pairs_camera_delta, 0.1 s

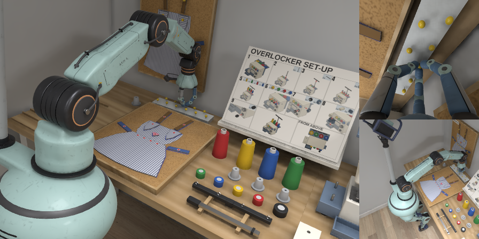R 23 -75 1460, -8 86 51, 53 -40 75, 5, tips 0 -9 147, 11 5 146, -9 5 146. Base. Camera 668, 9 -87 -49

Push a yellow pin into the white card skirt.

position x=+0 y=+1 z=+1 grip=-2 thumb thumb_x=+0 thumb_y=-1 thumb_z=+0 index index_x=+1 index_y=+1 index_z=+0 middle middle_x=-1 middle_y=+1 middle_z=+0 | base forward=+0 left=+0 turn_left=+0.0
